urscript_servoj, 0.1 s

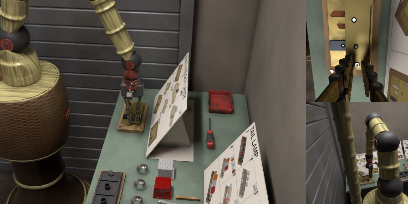R joints 5 16 42 99 -1 22 -93, 502 -39 65, 0 -1 -100, 100 -1 0, 16. Torso joints 260. Base. Camera 646 -1299 1078, -4 80 -59, 100 5 0
servoj([0.0807, 0.2729, 0.7390, 1.7353, -0.0136, 0.3882, -1.6302])
rq_move(224)
set_torso([0.260])
set_base([0.000, 0.000, 0.0000])

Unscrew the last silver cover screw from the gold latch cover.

servoj([0.0809, 0.2726, 0.7442, 1.7326, -0.0177, 0.3849, -1.1312])
